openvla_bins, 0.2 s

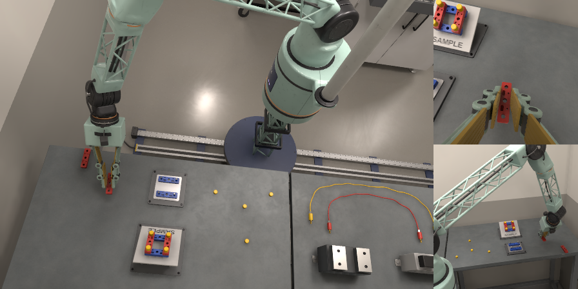R -395 132 1161, -10 88 46, -99 -5 -13, 21. Base. Camera 1226, 12 -42 -90

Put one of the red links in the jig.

166 127 129 127 132 132 0 128 128 128
